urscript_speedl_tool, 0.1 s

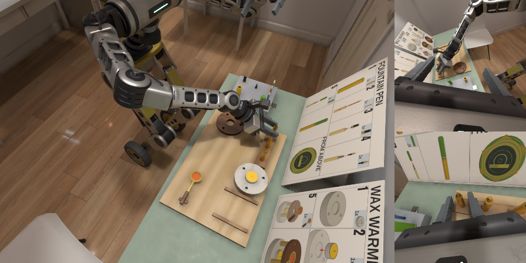R 274 684 495, 82 56 -8, -10 0 -100, 34. L 207 426 776, -47 41 -78, -65 43 62, 110. Camera 747, 1 82 58, 100 -2 0

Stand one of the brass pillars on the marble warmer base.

speedl(in_tool([-0.001, 0.000, 0.013, 0.00, 0.00, 0.00]), a=5) # right
rq_move(177) # right
speedl(in_tool([0.000, 0.000, 0.000, 0.00, 0.00, 0.00]), a=5) # left
rq_move(0) # left
